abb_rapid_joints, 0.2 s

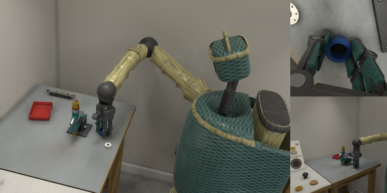R joints 106 42 80 126 -80 -84 -149, 563 -74 21, 0 0 -100, 78 -63 0, 39. Torso joints 482. Camera 244 1119 1033, 10 -84 -54, -97 -20 13
MoveAbsJ [106.2,41.9,79.9,126.1,-79.6,-83.9,-148.6], vmax, fine, tool0;
g_MoveTo 39.2;
Set_torso [482.4];

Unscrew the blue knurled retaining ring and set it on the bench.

MoveAbsJ [106.2,41.9,79.9,126.1,-79.6,-83.9,-148.7], vmax, fine, tool0;
g_MoveTo 53.4;
